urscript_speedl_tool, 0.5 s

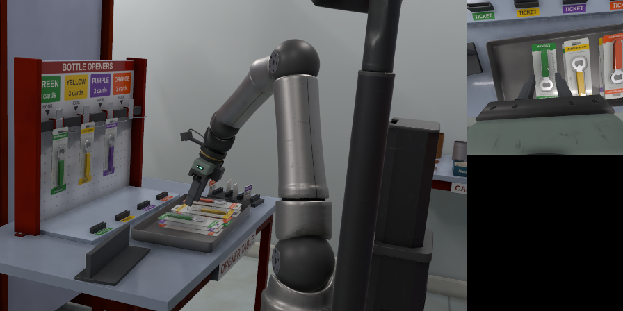R -78 412 1457, -32 94 11, 31 0 95, 40. Base. Camera 1279, 1 19 98, 100 -7 0

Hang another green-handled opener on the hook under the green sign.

speedl(in_tool([-0.002, 0.002, 0.084, -0.01, 0.01, 0.00]), a=5)
rq_move(162)
set_base([0.000, 0.000, 0.000])
